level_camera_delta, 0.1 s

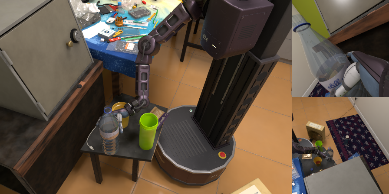R -111 880 607, -29 33 -90, -95 2 31, 81, tips 13 -21 98, 18 97 99, 4 98 101, -11 98 98, -24 94 81. Camera 1041, 5 73 68, 100 -6 0

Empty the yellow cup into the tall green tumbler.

R500500500t500501502i500500500m500500499r500500500l500501500
